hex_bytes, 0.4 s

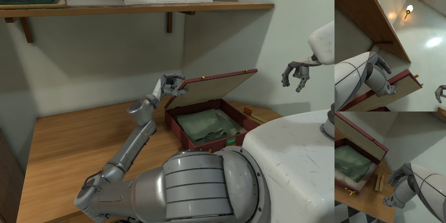R 536 366 823, 0 100 0, -33 0 94, 43, tips 14 21 134, 25 80 135, 7 80 135, -11 43 71. L 74 367 835, 95 8 30, 19 63 -76, 25, tips 14 -22 134, 16 -80 136, 7 -47 80, -11 -43 72. Base. Camera 659, 1 52 86, 100 -1 0

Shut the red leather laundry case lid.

8008008008008008009608008008008008008008008008008008008007EE9C68416987AB9A6C64800800800800800800800800800800800800800800800
